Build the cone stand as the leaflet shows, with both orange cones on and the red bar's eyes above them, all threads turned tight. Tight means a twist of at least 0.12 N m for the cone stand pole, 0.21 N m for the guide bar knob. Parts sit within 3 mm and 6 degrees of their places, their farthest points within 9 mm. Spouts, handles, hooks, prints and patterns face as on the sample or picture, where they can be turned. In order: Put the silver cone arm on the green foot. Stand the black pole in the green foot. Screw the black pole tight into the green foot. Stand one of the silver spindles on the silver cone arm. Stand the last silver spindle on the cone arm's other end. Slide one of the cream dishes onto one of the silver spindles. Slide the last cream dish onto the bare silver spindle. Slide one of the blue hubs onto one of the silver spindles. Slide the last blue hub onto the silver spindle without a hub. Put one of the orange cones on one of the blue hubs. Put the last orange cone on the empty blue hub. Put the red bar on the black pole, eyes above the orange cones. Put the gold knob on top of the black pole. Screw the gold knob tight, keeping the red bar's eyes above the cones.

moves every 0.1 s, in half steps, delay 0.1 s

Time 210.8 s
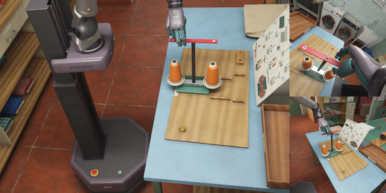C547 R515730536515599494480497402035t515521625i523572626m506572625r490541560l478541554e437638542

Rt500501500r500500504l501498504
Rr500500502
Rr500500502l501499503
Rr500500502
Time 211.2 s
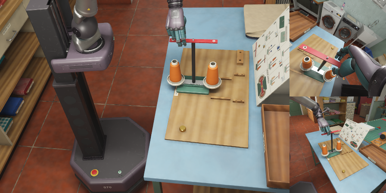C547 R515730536515599494480497402035t515522625i523572625m506572625r490541564l479539558e437638542

Rr500500502
Rr500499501
hold
hold
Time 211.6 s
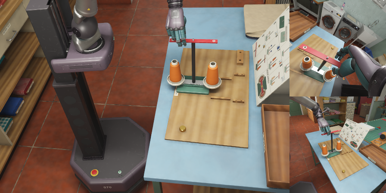C547 R515730536515599494480497402035t515522625i523572625m506572625r490540566l479539559e437638542

R496474493t500494500i500506500m500506500
R491452485
R483448454500492500500
R472466425498480501500
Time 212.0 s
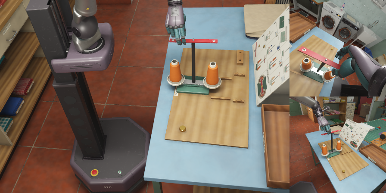C547 R515726535515599494480497402044t515518625i523577626m506577625r490540566l479539559e435637543

R457504404498460504500
R443538401496444505500
R433562403497432507500
R428572406497428507500
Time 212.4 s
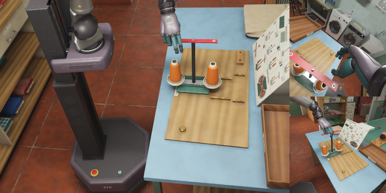C547 R507728517514599497509496400046t515517625i523577626m506578625r490540566l479539559e419633549

R426576407497426507500
R429578408496426505500
R434578409496426505500
R444580410496426505500e498514428
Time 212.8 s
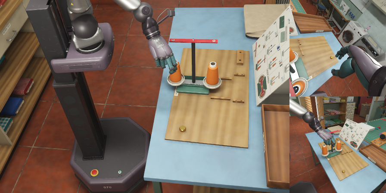C547 R497739504511599500544495411046t515517625i523577626m506578625r490540566l479539559e414632551

R471582415497426507500e510526388
R501588417497426507500e522542361
R530590420496426505500e550556361
R549592420494428506500e572568373
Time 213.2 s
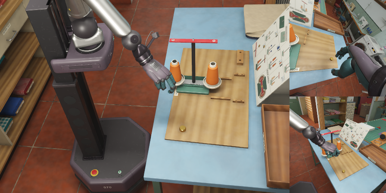C547 R493754489507600502578496438046t515517625i523577626m506578625r490540566l479539559e415636535

R556594423495428508500e586576388
R558592426495430508500e587584397
R550590433497436507500e576588406
R542588443496446505500e563588419
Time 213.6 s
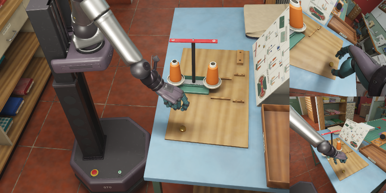C547 R502769476502600502597498475046t515517625i523577626m506578625r490540566l479539559e429648515

R526582463497464502500
R514572482498480501500
R503548493
R500524500
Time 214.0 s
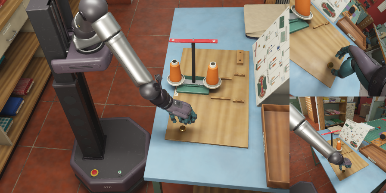C547 R507783470500600501600500495046t515517625i523577626m506578625r490540566l479539559e437661503

hold
hold
hold
hold
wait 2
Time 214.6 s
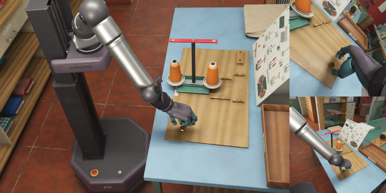C547 R507785470500600501600500495046t515517625i523577626m506578625r490540566l479539559e437664501

R498498504
hold
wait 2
R498520501497500499500t500504500i500496500m500496500
R498540501t500507499i500497499m500498499l500501500
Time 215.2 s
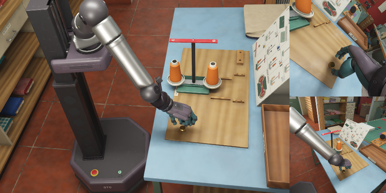C547 R507785470500600501600500495046t515517625i523577626m506578625r490540566l479539559e437664501

R497552502t500503500i500496500m500496500l500501501
R498544501t500506499i500498500m500498500l500501500
R498530501t500499500l500500501
R499514503
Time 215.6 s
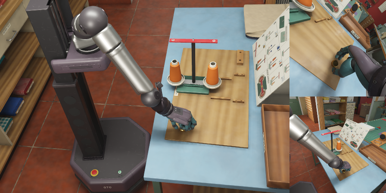C547 R507793470500600500600500495036t515523624i523573625m506573625r490540566l479539559e436669496

hold
hold
hold
Rt500504500i500495500m500495500
hold
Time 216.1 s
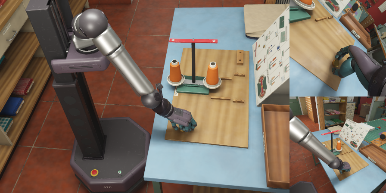C547 R507794470500600500600500495037t515521624i523573625m506573625r490540566l479539560e436671495

Ri500495500m500495500
Rt500503500i500495500m500495500
Rt500503500i500495500m500495500
Rt500503500i500495500m500495500
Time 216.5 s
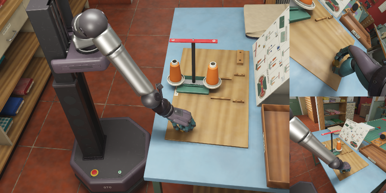C547 R507794470500600500600500495025t515526624i523565625m506565625r490540566l479539560e436671495

Rt500504500i500495500m500495500
Rt500501500i500499500m500499500
Rt500506499i500498499m500499499r500500499l500500499
Rt501511497i499496498m500497498r500500497l500500497
Rt501512497i499495498m500496498l501500497
Rt501512497i499494498m500494498r500500497
